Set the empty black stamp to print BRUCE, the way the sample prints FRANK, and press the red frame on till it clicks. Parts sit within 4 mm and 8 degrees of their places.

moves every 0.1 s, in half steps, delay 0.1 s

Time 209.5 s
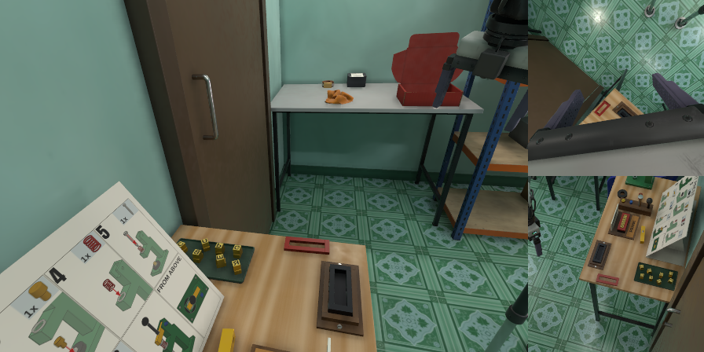C530 R592547373502597522566515426110e614528282

hold
B502498500
B508491500
B516482500
B525473500
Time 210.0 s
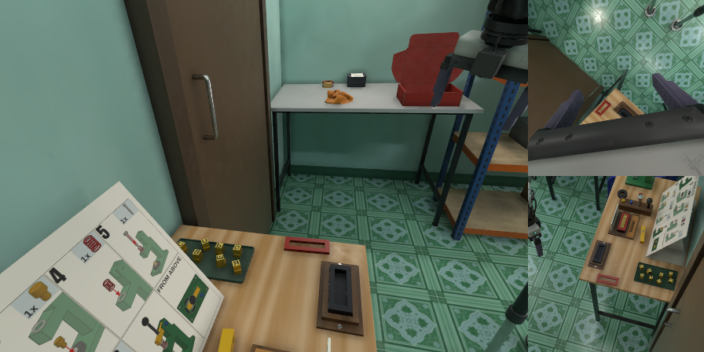C530 R587547377502597522566516426110e611528285

B531467500
B536462500
B537460500
B537460500
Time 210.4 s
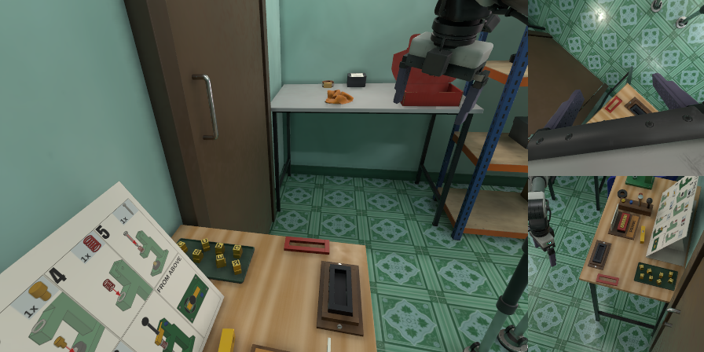C530 R572547387502597522566515426110e595528296

B534464500
B529469500
B523476500
B515484500
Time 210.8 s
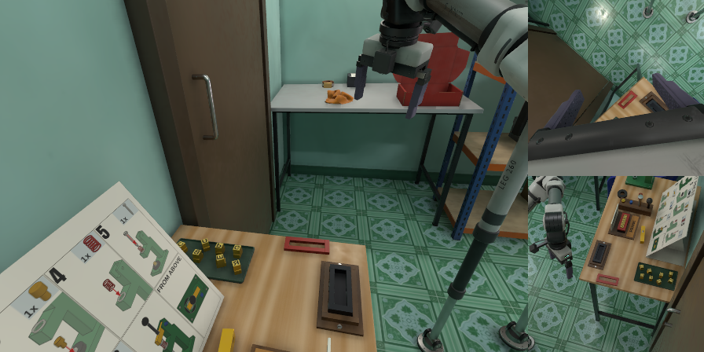C530 R556547398502597522566515426110e580528306

hold
hold
hold
hold
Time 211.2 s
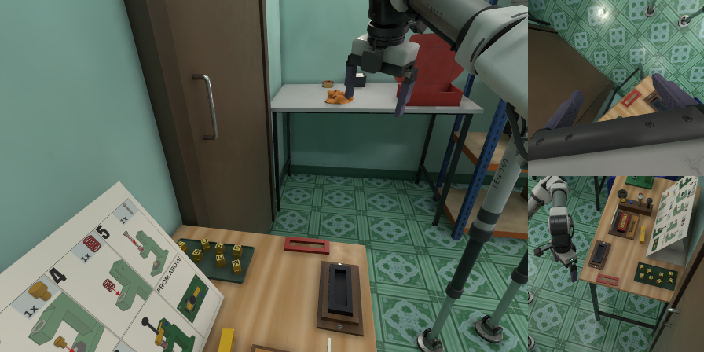C530 R556547398502597522566515426110e578528307

hold
hold
hold
R478508491500496500500
R455518480498486502500
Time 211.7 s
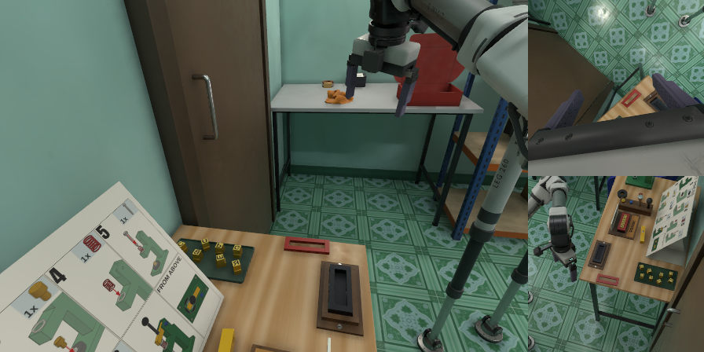C530 R556547399502597522566515426110e578529307

R431526470498466504500
R422530468498448506500
R422530468498436508500
R428528468499430510500
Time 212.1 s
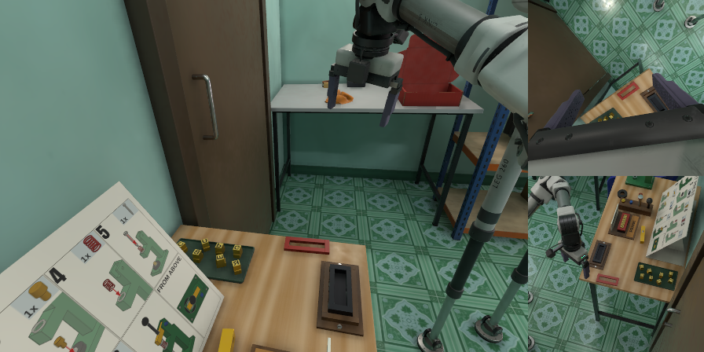C530 R540553392492598520585517451110e581528304

R433524471503428512500e519496487
R435524473505428512500e507510488
R435526473509428512500e506508490
R435526473511430513500
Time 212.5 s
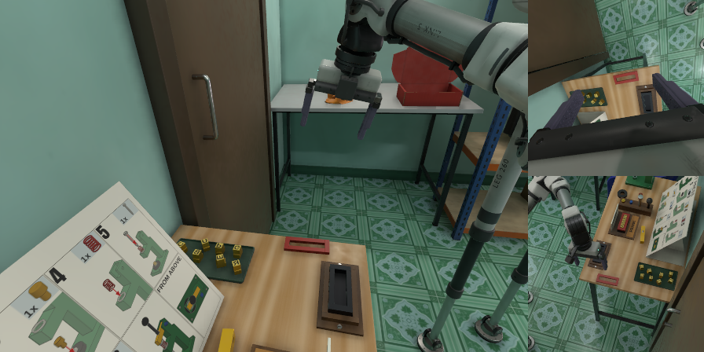C530 R529558387478596515597523492110e584528302

R437526473513430515500e506510490
R437526473517432515500e497528490
R437528473521432515500e497530490
R437526473523434517500e502516492
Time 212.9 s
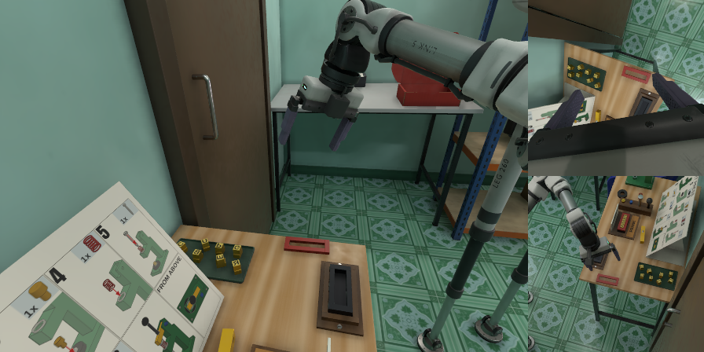C530 R516563381463592510587530540110e584532300

R437526473523434517500e505512490
R437526475527436519500
R437528473529436519500
R439528473533438520500
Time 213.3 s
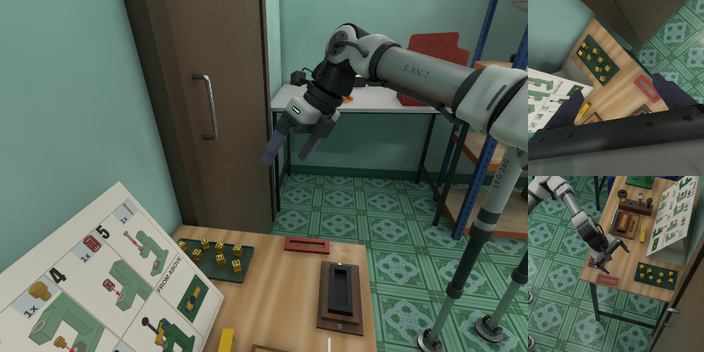C530 R502569375446584505551528582110e585534299

R439528473535440520500
R435530473537442522500
R429534470535448522500
R428538468531458518500
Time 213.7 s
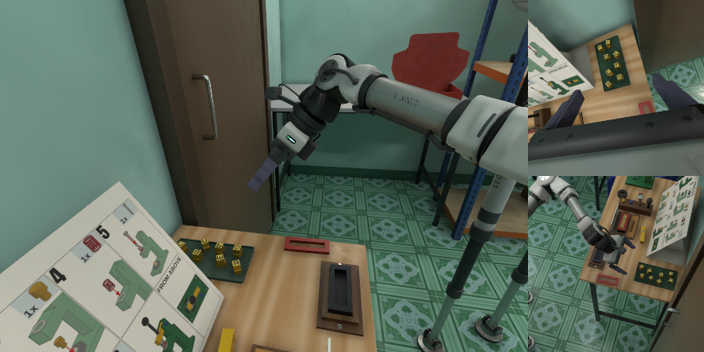C530 R491575369435576500515512598110e583541298

R437534473521472513500
R453526480512486507500
R475514489
hold
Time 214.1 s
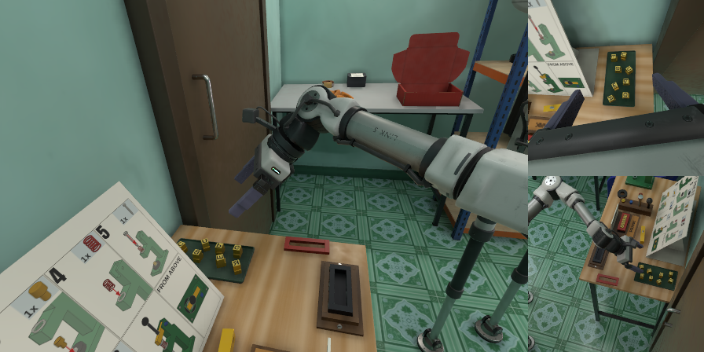C530 R479581364430571498498500600110e580548298

hold
hold
hold
R486520495504496498460
R472538491510490495460
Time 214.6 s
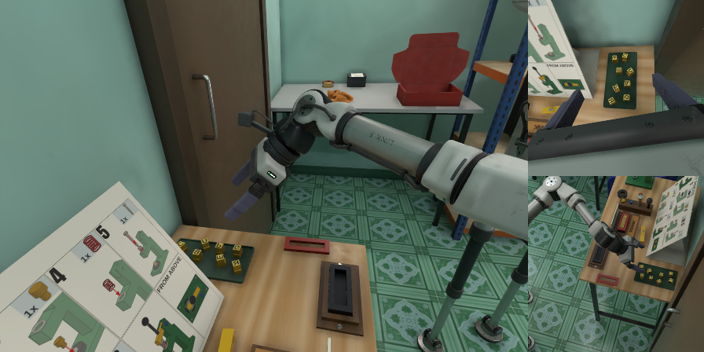C530 R478583364430572498496498600110e580549298

R469550488527470483460
R475544489541450474500
R482538491548436466460
R484536493546432464460
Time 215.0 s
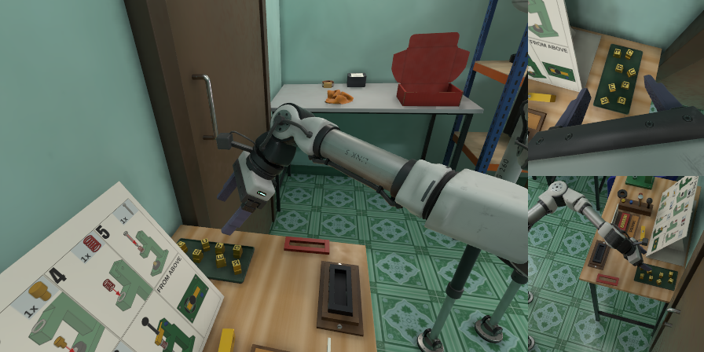C530 R473592361445584498460476588070e574555303

R486536493544430466460
R488534493538428466460
R490536494534424466460
R490536495528422465472
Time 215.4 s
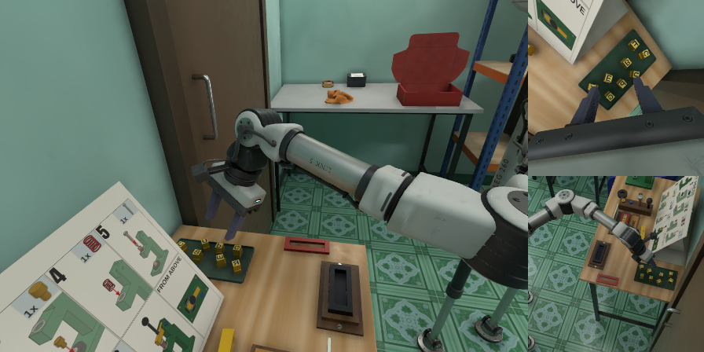C530 R471598360464593499422471555040e566559311

R490536494524422465500
R492534494520422465500
R494538496514420465500
R494542498508422466500
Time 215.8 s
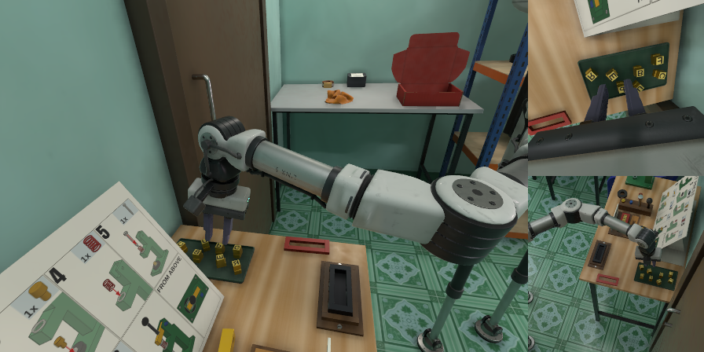C530 R469607359492600500401492494027e558561322

R496548498503442476500
R498546498501468486500
R500530498500488496500
hold
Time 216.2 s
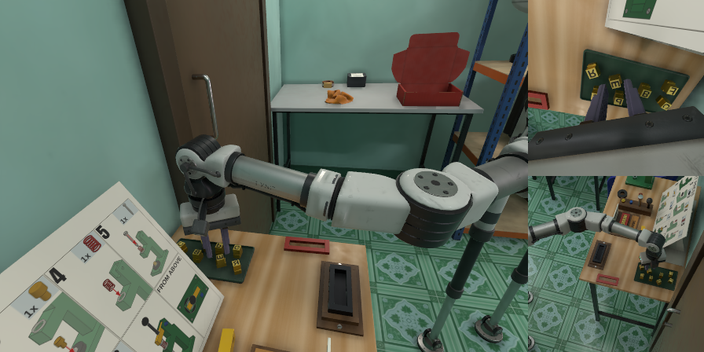C530 R469614359500600500404500472027e554563330

R500502500
R500500500500500500500
hold
R500504500
R502512500500498500500
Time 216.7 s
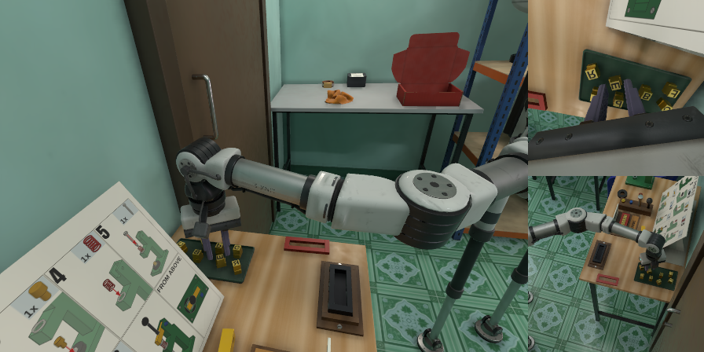C530 R469614359500600500404500472027e554564329

R502520500
R502522500
R500520500
R500514500
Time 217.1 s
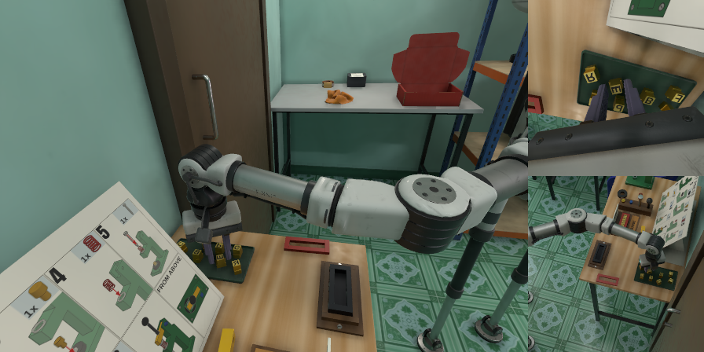C530 R469619359500600500404500472027e554566329

R500508500
hold
hold
R500500500500500500474
hold
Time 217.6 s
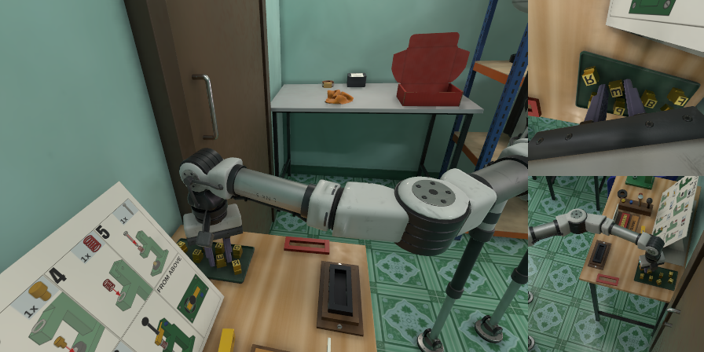C530 R469619359500600500404500472027e554566329

hold
hold
hold
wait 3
R500474500
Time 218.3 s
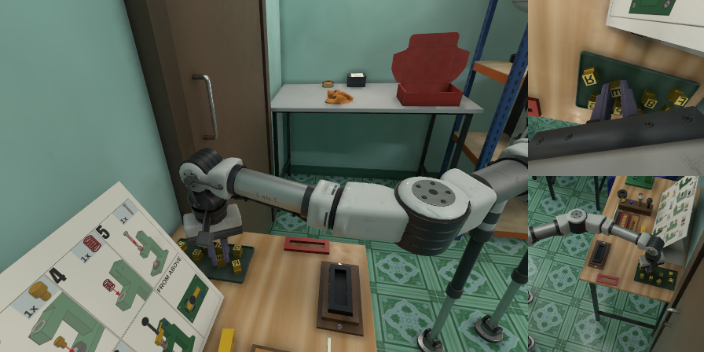C530 R469619359500600500404500472015e554566329

R504448498500504500500
R518426491500526500500
R537426484500554500500e518476463
R545444478500576500500
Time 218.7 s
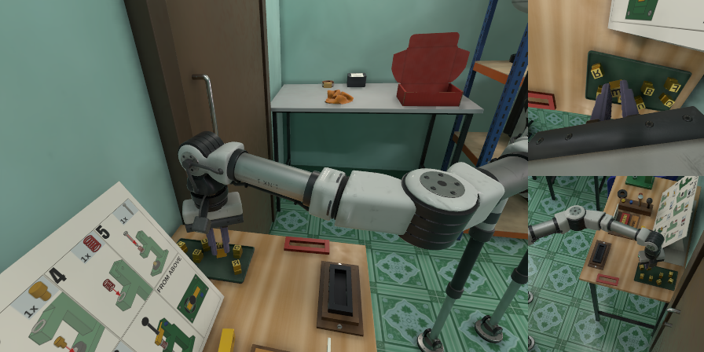C530 R474606357500600500400500495015e556561325

R549468476500584500500
R547488476500588500500
R547494478500590500500
R547498478500590500500
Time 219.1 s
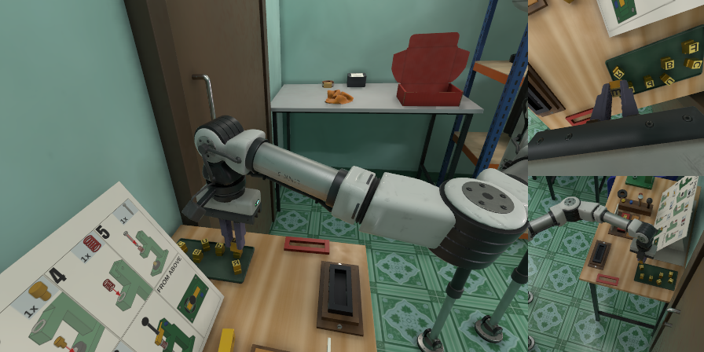C530 R483603353500600500416500554015e563560315

R547500478498590500500
R547500478498590500500
R547500480500590500500e536480460
R547500478500590500500
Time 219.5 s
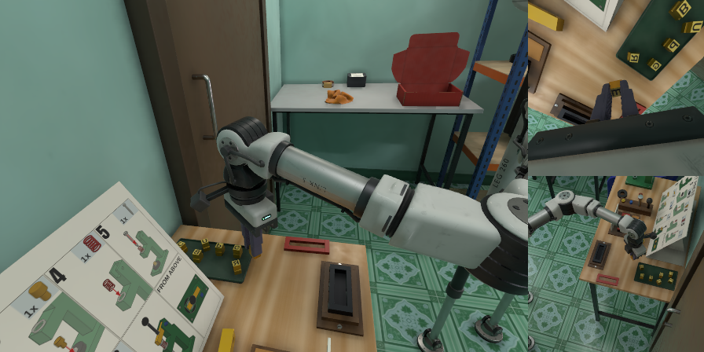C530 R492603349500600499456500590015e570559306

R545498478500590500500
R545498478500590500500
R547500478500590500500
R547500478500590500500
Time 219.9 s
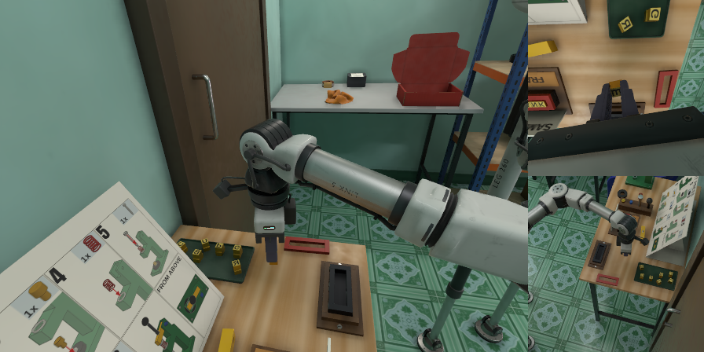C530 R501603345499600500517500599015e578558299

R547500478500590500500
R545500478498590500500e542494470
R545500478498590500500e546478470
R547500478498590498500e541482474
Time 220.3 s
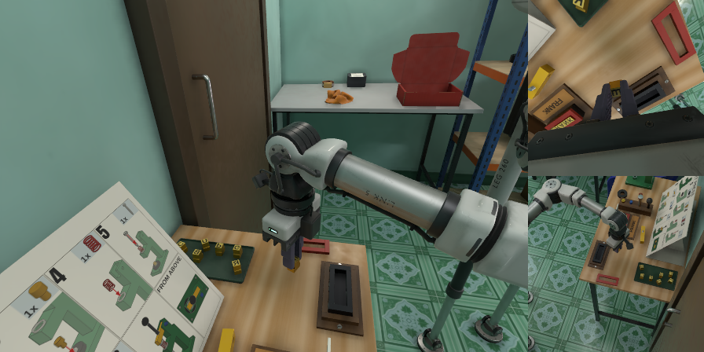C530 R510603341499600500571501570015e586557293

R547500478500590498500e545496472
R547500478500590500500
R549502476500590500500
R559508473498584500500
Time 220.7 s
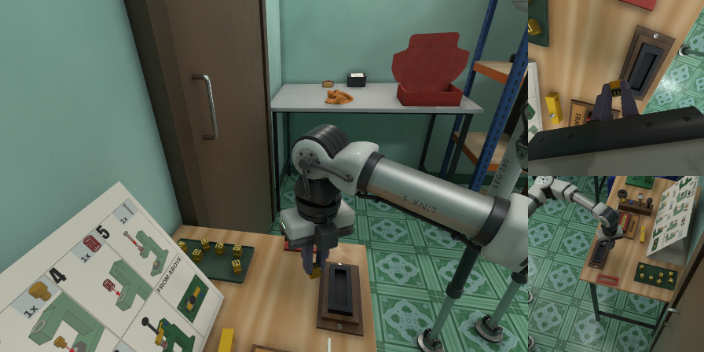C530 R521603336499600500600501507015e596557288

R566518469500574500500
R551528477500548500500
R529534485500522498500
R510526497
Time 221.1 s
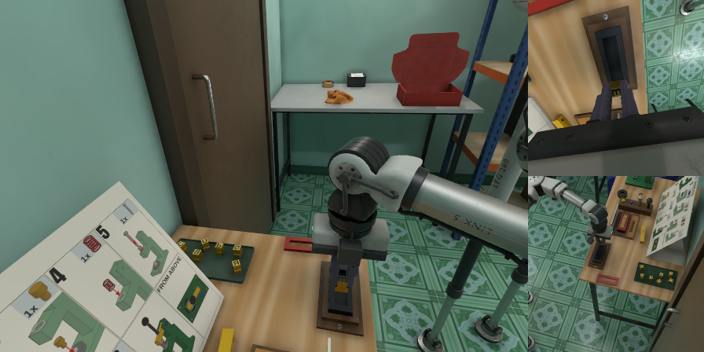C530 R530608332499600500598501479015e606561283

hold
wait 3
R500500500
R498504500
R496508500
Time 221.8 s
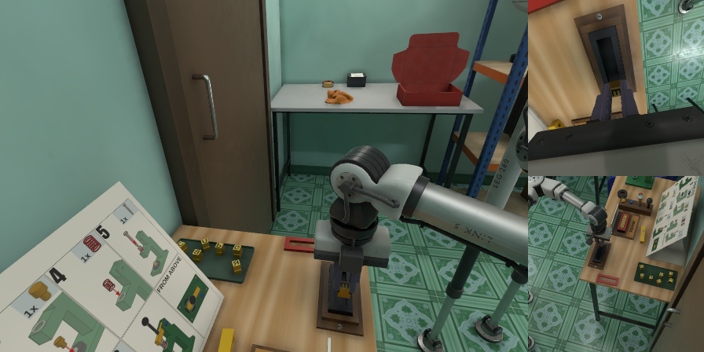C530 R531609332500600500598500479015e606562283

R496510502
R496508502
R496510502
R498512500
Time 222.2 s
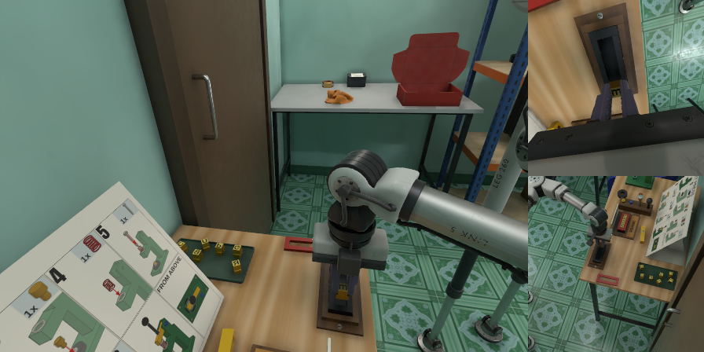C530 R530611332500600500598500479015e605563283

R500512500
R500512500
R500512502
R500512500
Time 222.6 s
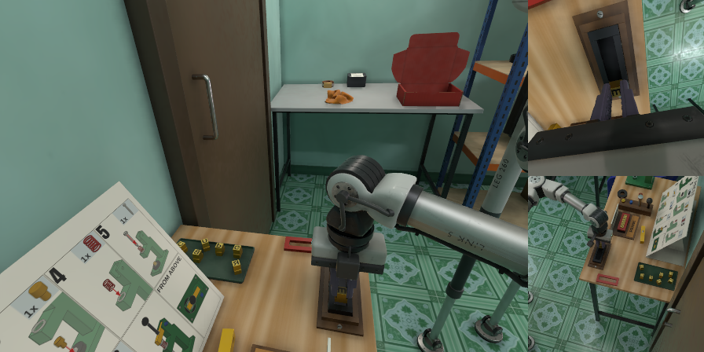C530 R530614332500600500598500479015e605564283

R500510500
R500510498
R498510496
R498510496
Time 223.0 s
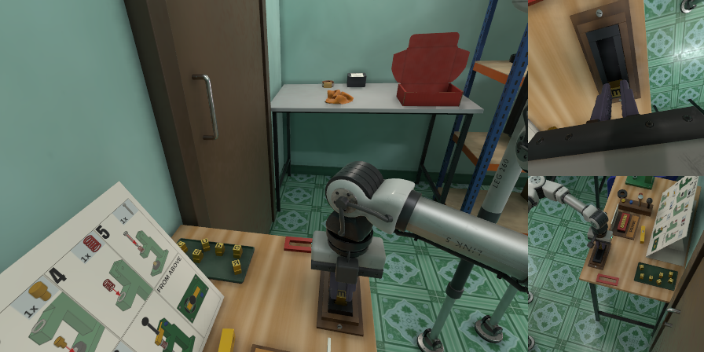C530 R530616332500600500598500479015e606565283

R498506496
R500502496
hold
hold
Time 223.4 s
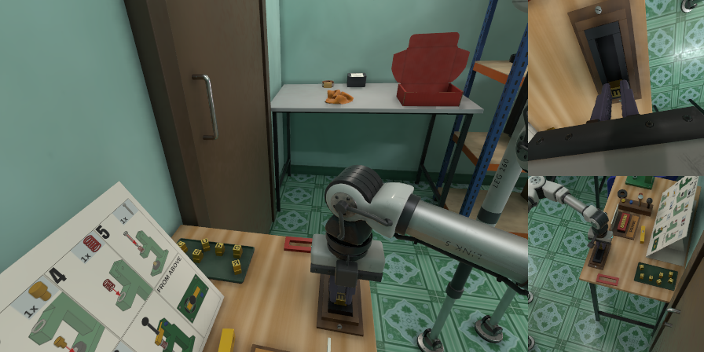C530 R529617331500600500598500479015e606565283

R500500500
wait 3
R500500500500500500510
R500500500500500500509
hold
hold
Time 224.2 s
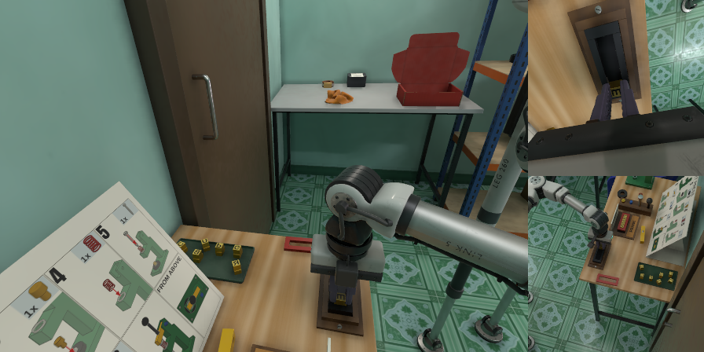C530 R529617331500600500598500479025e606565283

hold
R500482498
R498458498
R476438509502494504500
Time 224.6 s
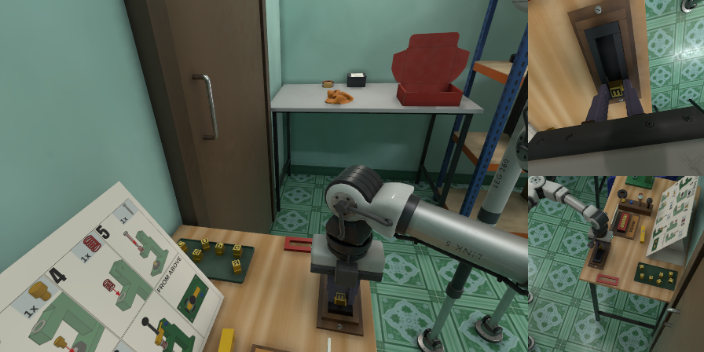C530 R529615331500600500598500479024e606563283

R447432525504484506500
R416448542507470510500
R395472553511458513500
R381492558515450517500
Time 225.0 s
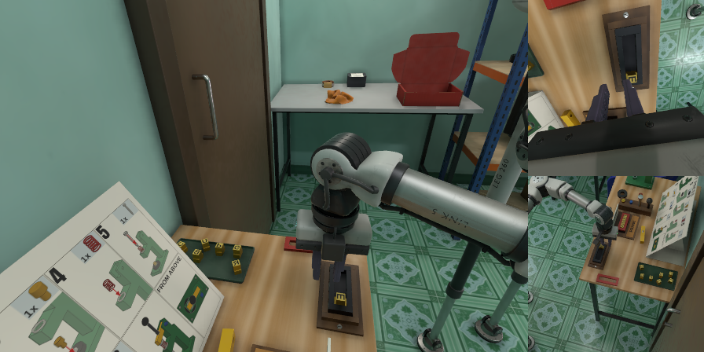C530 R517603337495600503600505493024e594559288

R377498560519444517500
R379500560521444517500
R379498558523444517500e431522549
R377498558525444515500
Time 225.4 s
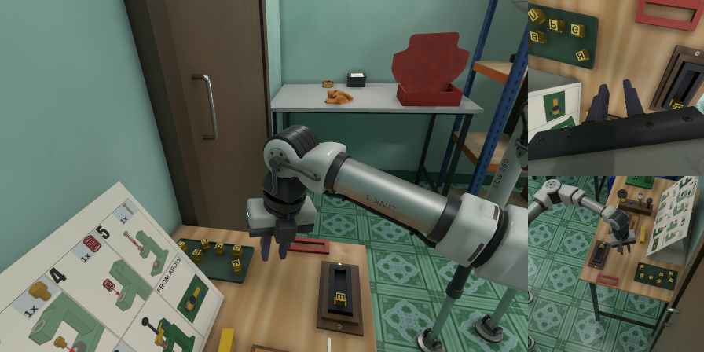C530 R493602348481598511594514531024e579561298

R377500558527444515500
R377498560529446514500
R379498560531446514500
R377500558531448512500
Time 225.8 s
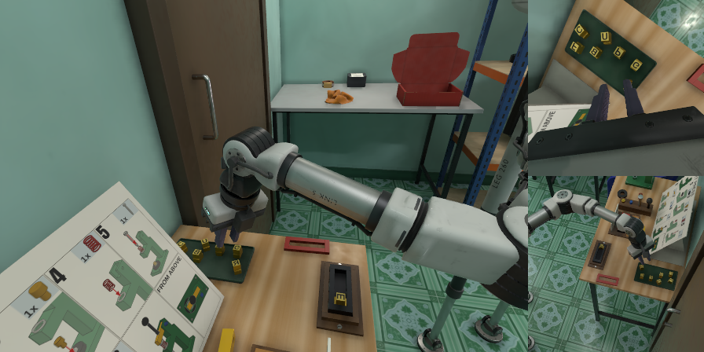C530 R469602359467593519574513566024e566564310

R379504556532452510500
R395522549526464507500
R416542540518476505500
R447554523508488504500
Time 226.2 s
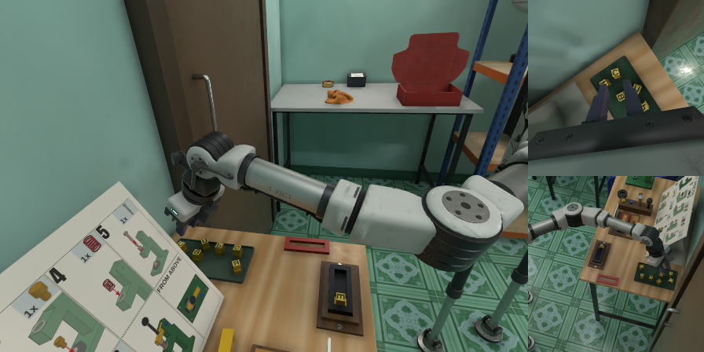C530 R447604370456586525551501586024e556567326

R475552511
R494536500500498502500
hold
hold
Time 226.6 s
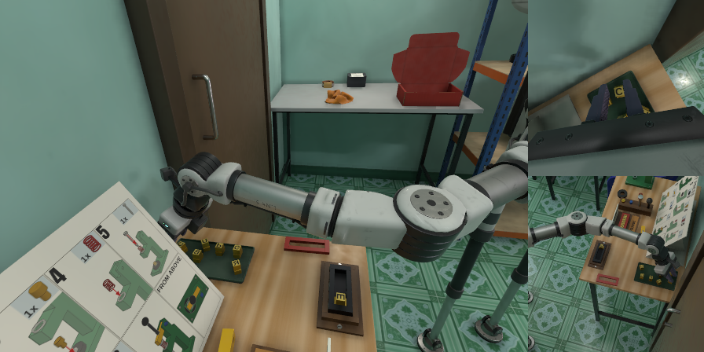C530 R442613372454585525548500588024e554570329

hold
R502510500
R502520502
R502526502
